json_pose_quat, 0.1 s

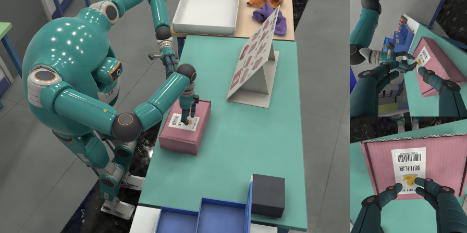R 469 -23 111, 0 0 -100, 2 100 0, 26, tips 0 -22 146, 12 20 147, -12 22 147. L 368 102 191, 41 -86 -30, -28 19 -94, 39, tips 0 29 146, 12 -28 147, -12 -28 146. Base. Camera 742 -883 1139, -24 62 -75, 96 29 -6
{"right": {"position": [0.469, -0.023, 0.111], "rotation": [0.001, 0.012, 1.000, -0.002], "gripper": 0.026, "thumb": [0.000, -0.022, 0.146], "index": [0.012, 0.020, 0.147], "middle": [-0.012, 0.022, 0.147]}, "left": {"position": [0.368, 0.102, 0.191], "rotation": [0.082, -0.246, 0.767, -0.587], "gripper": 0.039, "thumb": [0.000, 0.029, 0.146], "index": [0.012, -0.028, 0.147], "middle": [-0.012, -0.028, 0.146]}, "base": [0.000, 0.000, 0.000]}

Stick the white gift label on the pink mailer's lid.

{"right": {"position": [0.450, -0.023, 0.106], "rotation": [-0.001, 0.013, 1.000, -0.002], "gripper": 0.025, "middle": [-0.012, 0.021, 0.147]}, "left": {"position": [0.368, 0.101, 0.190], "rotation": [0.081, -0.247, 0.767, -0.587]}}
